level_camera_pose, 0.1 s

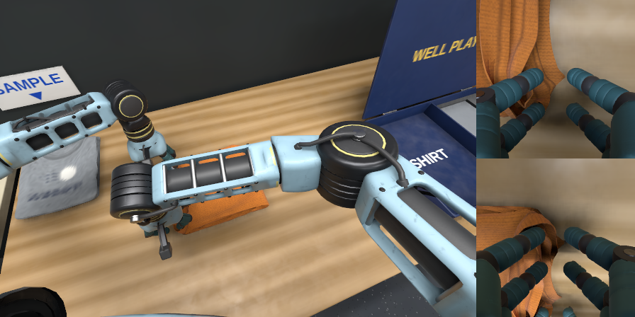R -156 522 196, -4 98 17, -94 3 -35, 16, tips 18 -17 131, 19 15 131, -19 15 131, -19 -15 131. L -203 523 324, 8 98 -15, -94 3 -34, 20, tips 19 18 131, 19 -18 131, -19 -18 131, -19 18 131. Base. Head 6 54. Camera 1357, 0 81 58, 100 0 0
R461630299496598517406503465016t500500500i500500500m500500500r500500500 L449631331508598485406503466020t500500500i500500500m500500500r500500500 B500500500 E500500

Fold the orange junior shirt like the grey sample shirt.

R459630299492598516406498465019t500499500i500503501m500502501r500498501 L448630330504598483406498466019 E500499
